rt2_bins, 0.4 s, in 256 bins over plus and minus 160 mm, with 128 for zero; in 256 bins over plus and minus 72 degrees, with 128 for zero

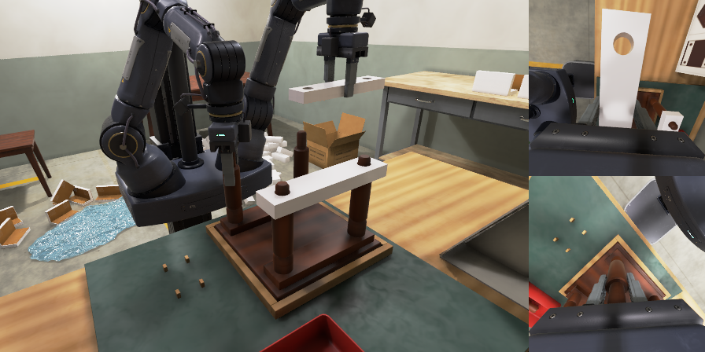R 415 -57 174, 0 0 -100, -79 61 0, 35. L 415 234 312, 0 0 -100, 100 -1 0, 54. Base. Camera 953 -308 458, -77 47 -44, 54 84 -3

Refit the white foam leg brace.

0 128 128 128 128 128 127 144 128 128 128 128 128 128 140 128 128 128
